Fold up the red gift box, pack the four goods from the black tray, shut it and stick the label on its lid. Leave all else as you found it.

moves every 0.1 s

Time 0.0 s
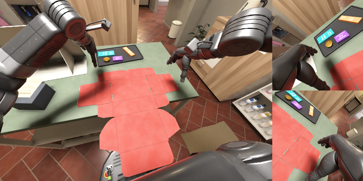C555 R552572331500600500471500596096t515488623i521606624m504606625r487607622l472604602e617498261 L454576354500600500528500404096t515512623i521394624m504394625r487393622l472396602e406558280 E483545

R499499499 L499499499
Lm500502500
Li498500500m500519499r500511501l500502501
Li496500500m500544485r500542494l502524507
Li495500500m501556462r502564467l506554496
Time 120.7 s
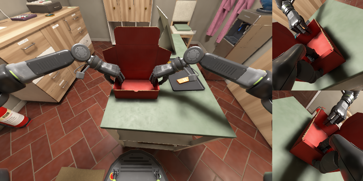C551 R531599342489599510401488502005t515533624i524553625m506553625r490543556l478541551e616556286 L475599343510599509401510502014t516467623i523437624m506438624r490458560l478460555e392551287 E500541

L500500499t501484495i499504499m500506498r500500499
L499502499t501483494i500504499l501500499
L498505498499500499500t501482494i500504499m499506498r500500499
L498507498t501481493i500504499m499507498r500500499l500499499
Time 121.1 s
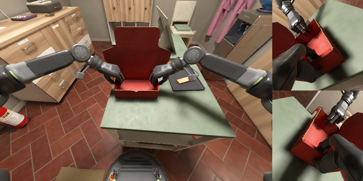C551 R531599342489599510401488502005t515534624i524553625m506553625r490543556l478541551e616556286 L475599343511599509401511502009t516465623i523440624m507441624r490457559l479460554e392552287 E500541

R499500499 L499508498t501480493i499505499r500500499l500499499
L499510498499499499500t502479492m500507498r500501499l500499499
L499511498t502478491m500506497r500501499l500500499
Lt502477490i500504499l500500499
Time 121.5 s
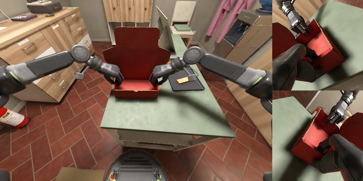C551 R531600342489599510401488502005t515533624i524553625m506553625r490543556l478541551e616556286 L475599343512599510401511502006t516464623i522443623m506444624r490456558l478458553e391552287 E500541

L499511498i499506498m499508496r500501499l500500499
Lr500501499
Lm499508496l500500499
Lr500501499
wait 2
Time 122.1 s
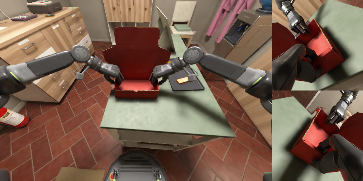C551 R531600342489599510401488502005t515533624i523553625m506553625r490543556l478541551e615556287 L475599343511599510401511502004t516464623i522444623m505444623r489455558l478459551e391552287 E500541

Rt502508498i499496499m500496498 Lt501486495i500503499m500505498
Rt500501500i500499500m500499500 Lt500498500i500501500m500501500r500501500
Rt500499500i500501500m500501500 Lt500501500i500499500m500499500r500500501
Rt500499500i500502500m500502500 Lt500501500i500498500m500498500
Rt500498500i500503500m500502500 Lt500501499i500497500m500498500r500500501
Rt500498500i500503500m500503500 L498510498t500501500i500497500m500498500
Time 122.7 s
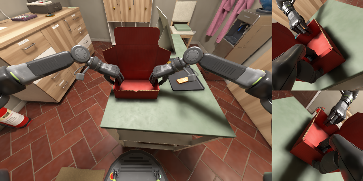C551 R531600342489599510401488502009t514531624i524555625m506555625r490543556l478541551e615557286 L475600343512599510401512502010t515467623i522442624m506442624r490455557l478459551e391552287 E500541

Rt500494500i500509500m500509500r500499502l500499502
Rt501495500r500499504l500499503 Lm500499499
Rt501498500r501497505l501497504 Lt501499499
Rt500502500r500499507l501499505
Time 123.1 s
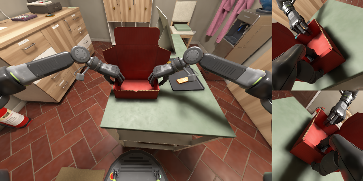C551 R531600342489599510401488502023t515526624i524564625m506564625r490541559l478540554e615556286 L475600343512599510401512502014t515468623i522439624m506439624r490455557l478459551e391553287 E500541

Ri500501500r500500506
Rr500500506l501500503
Rr500500506 Lt500502501i501495502m500497502r500502505l501502504
Rr500500506l500500502 Lt500499501i501497501m500499501r500505508l501502508
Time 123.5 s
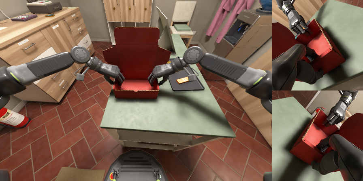C551 R531599342488599510401488502021t515528624i524564625m506564625r490540564l479539558e616556286 L475600343513599510401512502015t516469623i522438624m506439624r490455557l478459552e391553287 E500541

R499497499t500495500i500505500m500506500r500500506l500500502 L499504498t500499500i500499500r500503504l501501503
R498487499499500501500 L501493497497500499500i499503499m500502499r500499500l499498498
R496476498500500502500 L502481497t500501499i499502499m500501499r500496497l499498495
R496469497500500503500i500502500r500500499 L503469497499500497500t500502500i500500499m500500499
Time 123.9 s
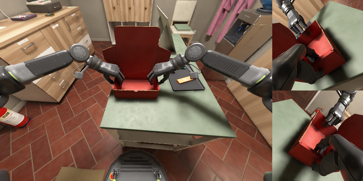C551 R530595341487599510401487502030t515524624i524569625m506570625r490540570l479539560e616555285 L475597342513599508401513501018t516470623i522437624m506438625r490456559l477459553e391552286 E500541

R496467496500500503500 L504464496500500497500t500501499i500499499m500498499r500499499
R497468496500500503500r500500498e499488501 L504466496500500497500t500501499i500498500m500498499l501500499
R497473498500500503500r500500498 L504472498500501498500t500500499
R499485499r500500498 L502483499
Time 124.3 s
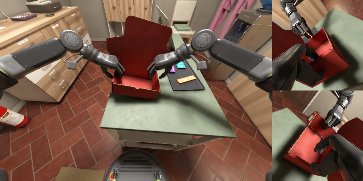C551 R529583341483598510401483502032t515523624i524570625m506570625r490540568l479539560e616550286 L477585341517598508401517501024t515474623i522435624m506435624r490455558l478459552e391548286 E500541

Rr500500498 L501494499500500499500t500498500
hold
Lt501497500
Lt501496499
Li500502499m500502499
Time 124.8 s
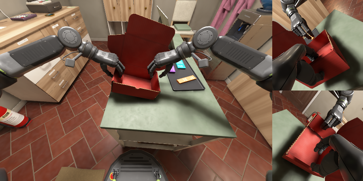C551 R529581341482598510402482502032t515523624i524570625m506570625r490540566l479539560e616550286 L477582341518598508402518502026t515475623i522434624m506434624r490455558l478459551e391548286 E500541

Lt501495499
L499500499
hold
Lt501495499m500503499
